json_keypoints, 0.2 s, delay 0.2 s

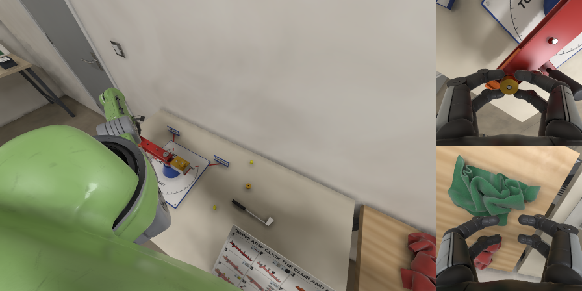R 227 -643 196, 0 0 -100, -31 95 0, 28, tips 18 -22 130, 18 22 130, -18 22 130, -18 -22 130. L 365 732 162, -1 -1 -100, -76 -65 1, 15, tips 18 15 130, 18 -15 131, -18 -15 130, -18 15 131. Base. Camera 97 39 845, 52 31 -79, 51 -86 0
{"right": {"points": [226.6, -643.1, 315.7, 234.3, -665.9, 195.7, 219.2, -620.1, 195.7], "thumb": [18.4, -22.3, 130.3], "index": [18.4, 21.9, 130.4], "middle": [-18.4, 21.6, 130.3], "ring": [-18.4, -22.1, 130.4]}, "left": {"points": [365.8, 733.7, 281.9, 351.8, 721.2, 162.2, 378.2, 743.7, 161.7], "thumb": [18.0, 15.3, 130.2], "index": [18.4, -15.4, 130.7], "middle": [-18.4, -15.0, 130.3], "ring": [-18.4, 15.2, 130.7]}, "base": [0.0, 0.0, 0.000]}

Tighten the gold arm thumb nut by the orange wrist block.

{"right": {"points": [226.8, -643.3, 315.8, 234.4, -666.1, 195.7, 219.2, -620.1, 195.8], "index": [18.4, 22.5, 130.5], "middle": [-18.4, 21.6, 130.8], "ring": [-18.4, -22.4, 130.8]}, "left": {"points": [365.6, 732.6, 283.3, 365.2, 715.2, 163.3, 364.4, 750.0, 163.4], "thumb": [18.1, 16.1, 130.5], "index": [18.4, -16.0, 130.4], "middle": [-18.4, -15.4, 130.4], "ring": [-18.4, 15.9, 131.0]}, "base": [-0.1, 0.0, 0.000]}
